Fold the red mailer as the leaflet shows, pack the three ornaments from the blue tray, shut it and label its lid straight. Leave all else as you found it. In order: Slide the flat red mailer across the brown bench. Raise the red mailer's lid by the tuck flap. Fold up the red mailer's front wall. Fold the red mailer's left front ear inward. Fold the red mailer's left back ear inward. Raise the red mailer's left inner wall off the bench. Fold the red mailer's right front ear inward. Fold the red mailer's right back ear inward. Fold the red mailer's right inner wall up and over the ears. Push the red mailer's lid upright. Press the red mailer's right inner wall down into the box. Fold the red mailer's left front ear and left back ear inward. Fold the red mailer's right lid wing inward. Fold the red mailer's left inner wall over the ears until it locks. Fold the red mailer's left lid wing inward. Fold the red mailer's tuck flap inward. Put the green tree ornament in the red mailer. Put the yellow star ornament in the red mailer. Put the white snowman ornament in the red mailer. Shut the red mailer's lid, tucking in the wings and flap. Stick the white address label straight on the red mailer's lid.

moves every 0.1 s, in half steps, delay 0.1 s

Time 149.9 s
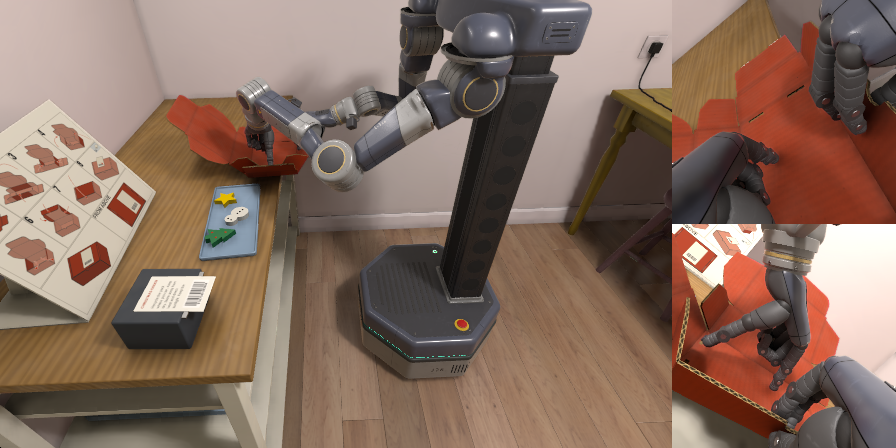C539 R471630505454589503411454502000t514540624i524551625m507553624r490543556l478542551e558631562 L447634492503599488525488404072t515512623i515394623m507456574r490460566l479461559e500599418

hold
R503502486t512528486m498487493
R503500483
R502500482
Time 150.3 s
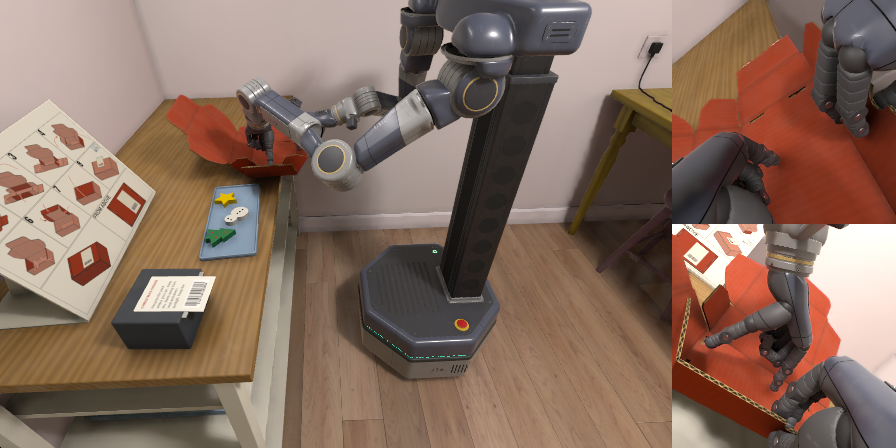C539 R471630504454589503411454502000t515540624i524551625m509552624r490543556l478542551e558631561 L447634493503599488525488404071t515512623i516396624m507456574r490460566l479461559e500599418

R502498484e505510476
R502498487 Li501494498
hold
hold
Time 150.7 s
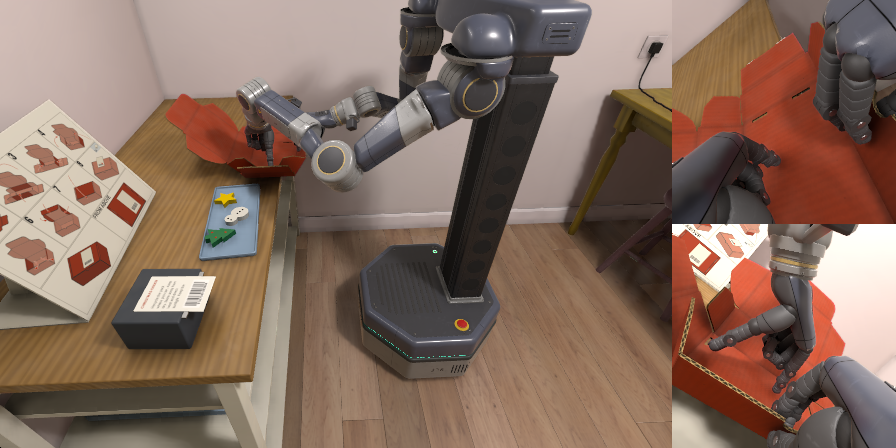C539 R471630503455589503411454502000t515540624i524551625m509552624r490543556l478542551e559632558 L447634492503599488525488404072t515512623i516395624m507456574r490460566l479461559e500599418

L504510502499500499500i501494498
L503512500503500500500
Rt512528486i496487494m496487492 L503516497507502502500
L503520497510502502500i500494498
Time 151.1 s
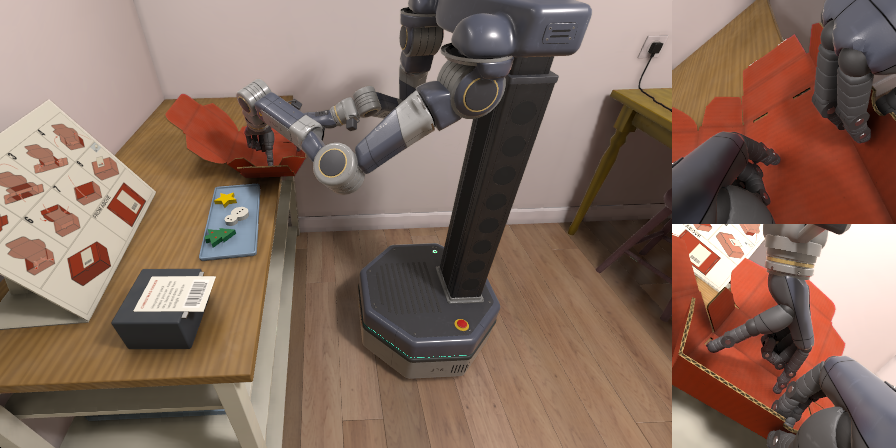C539 R471630503455589503411454502000t515540624i524551625m509552624r490543556l478542551e559632558 L447635492501600493525493403072t515512623i516394624m507456574r490460566l479461559e502601417

L502522496510500502500
R503500494 L500520497507500502500
R503500497 L501518499503500500500
R503498500
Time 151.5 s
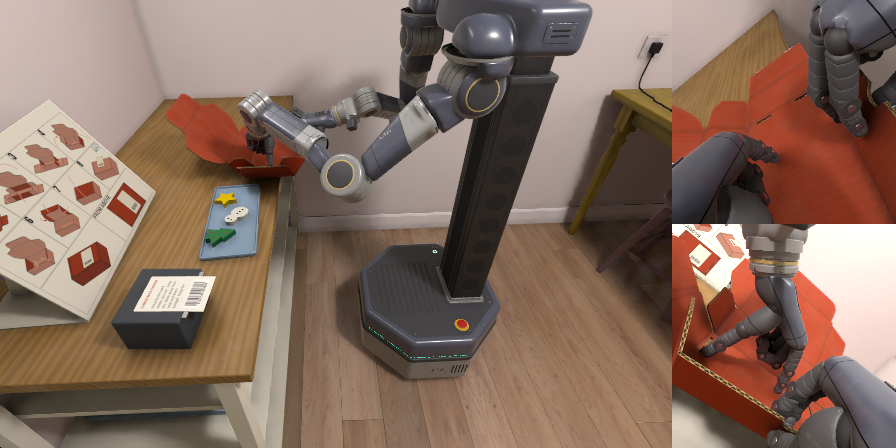C539 R471630503454589503411454502000t516540624i525551625m509552624r490543556l478542551e559632559 L447636492500600500525500403076t515515622i516391622m507456574r490460566l479461559e505605415

R501498501 Li500499499
Lt500497501i499500500
Lt500496501
Li499502500
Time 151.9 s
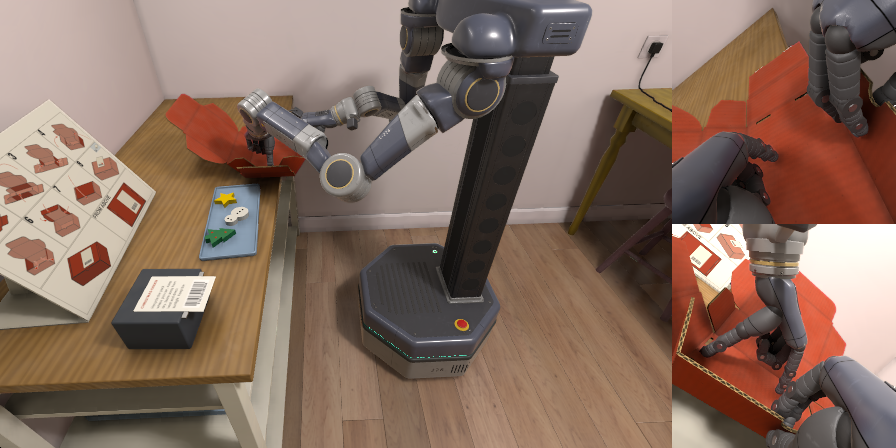C539 R471630503455589502411454502000t516540624i525551625m509552624r490543556l478542551e559632560 L447636492500600499525499403076t515514622i515391622m507456574r490460566l479461559e504604415

Li500502500
Rt509522490i496490496m496489494 Lt500496502i500503501
Rt503508498i499497499m498496499 Lt500495502i500504501
Rt500499500i500501500m501500500 Li500506502
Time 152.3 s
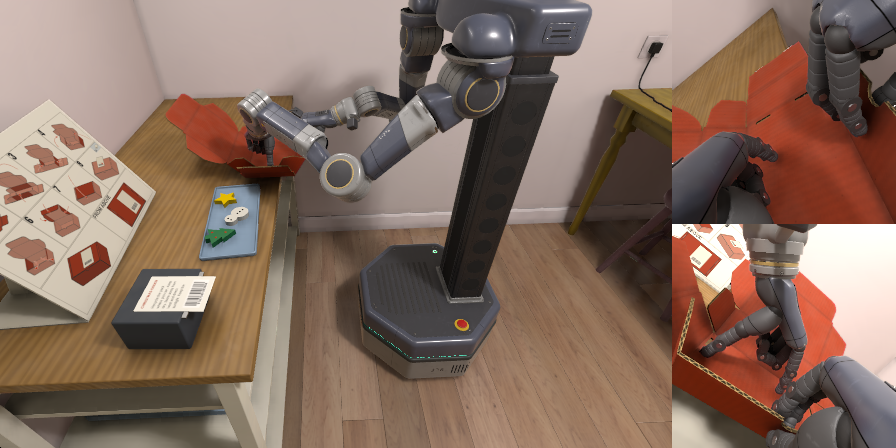C539 R471630503454589502411454501000t516539624i524552625m506553625r490543556l478542551e559632560 L447636492500600500525500403076t515514622i515391622m507456574r490460566l479461559e504604415

Rt501498500i501502500m502502500 Lt500494502i500508503
Rt501497499i500503499m501503499 Li500510504
Rt501497499i500504499m501504499 L502516496i500512504
Rt500489500i500513500m501512500r500498504l501498504 Lt500493502i500513504
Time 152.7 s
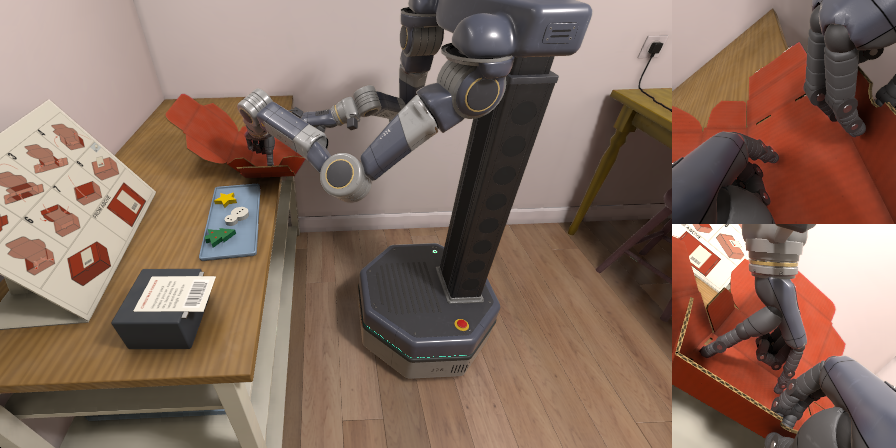C539 R472630503454589502411454502005t516536624i524555624m508556624r490543556l478542551e559632560 L447636492500600500525500403075t515514622i515393623m507456574r490460566l479461559e504605415

Rt499490501i500512501m499511501r500499504l500499503 Li500514503
Rr500498507l501498506 Lt500492503i500514504
Rt499498500i499503500m498503501r500499504l500500503 Li500515504
Rr500500503l500500503 Lt500490503
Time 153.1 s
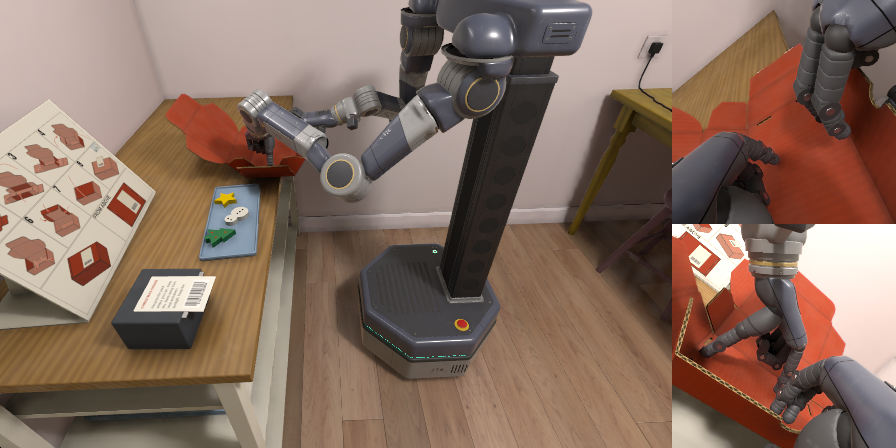C539 R472630503455589502411454502026t515526625i524567625m507567625r490541562l478540557e559632559 L447636492500600501525501403075t515515622i515395624m507456574r490460566l479461559e505605415

Rr500500502l500500502
Rr500500502 Lt501489503
Rr500500502
Rr500500502l501500501 Lt501488503
R503498500
R504496499 Lt501488504
